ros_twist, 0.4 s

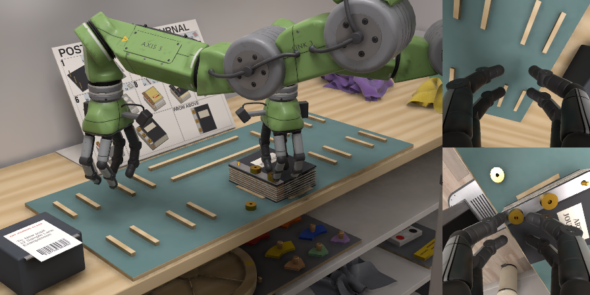R 336 31 72, 0 0 -100, 90 -44 0, 27, tips 18 -21 147, 18 21 146, -18 21 147, -18 -21 146. L 481 330 109, 0 0 -100, -32 95 0, 32, tips 18 24 147, 18 -24 146, -18 -24 147, -18 24 146. Base. Camera -495 939 626, 69 -62 -38, -67 -74 -2

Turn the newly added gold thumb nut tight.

right_twist: {linear: {x: 0.006, y: -0.002, z: -0.006}, angular: {x: 0.00, y: 0.00, z: 0.32}}
right_gripper: {position: 0.026}
right_thumb: {thumb_x: 0.000, thumb_y: 0.000, thumb_z: 0.000}
right_index: {index_x: 0.000, index_y: 0.000, index_z: 0.000}
right_middle: {middle_x: 0.000, middle_y: 0.000, middle_z: 0.000}
right_ring: {ring_x: 0.000, ring_y: 0.000, ring_z: 0.000}
left_twist: {linear: {x: 0.000, y: 0.000, z: 0.000}, angular: {x: 0.00, y: 0.00, z: 0.00}}
left_gripper: {position: 0.032}
left_thumb: {thumb_x: 0.000, thumb_y: 0.000, thumb_z: 0.000}
left_index: {index_x: 0.000, index_y: 0.000, index_z: 0.000}
left_middle: {middle_x: 0.000, middle_y: 0.000, middle_z: 0.000}
left_ring: {ring_x: 0.000, ring_y: 0.000, ring_z: 0.000}
cmd_vel: {linear: {x: 0.000, y: 0.000}, angular: {z: 0.000}}
